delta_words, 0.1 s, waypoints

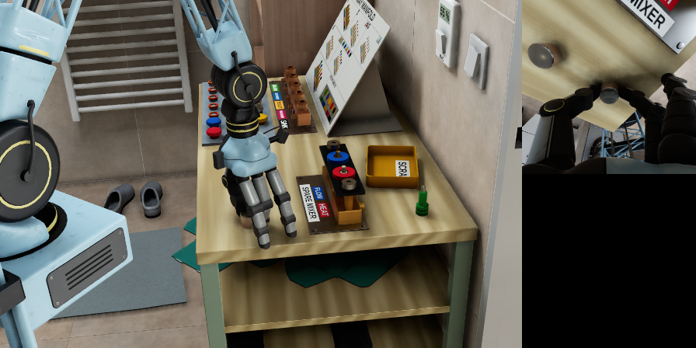R -62 697 1135, 0 100 0, 56 0 -83, 31, tips 0 -27 175, 30 96 176, 0 27 178, -30 95 177. Camera 724, -3 47 88, 100 6 0

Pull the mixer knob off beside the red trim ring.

R up 6 tipaway 0 open 11t500493500i500515492m500505500r500517491
